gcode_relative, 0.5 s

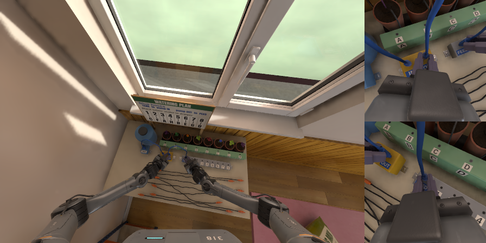R 334 -33 62, 58 35 -74, 51 -86 0, 14. L 357 108 75, 56 -40 -73, -63 -77 -6, 15. Base. Head 0 66. Camera 219 0 1020, 41 0 -91, 0 -100 0

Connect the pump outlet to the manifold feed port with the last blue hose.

T1 G91 G1 X-3.7 Y-2.2 Z-13.1 A-0.7 B0.8 C0.5 S0.3
T2 G91 G1 X-4.0 Y2.6 Z-14.0 A0.7 B1.3 C-0.4 S0.3
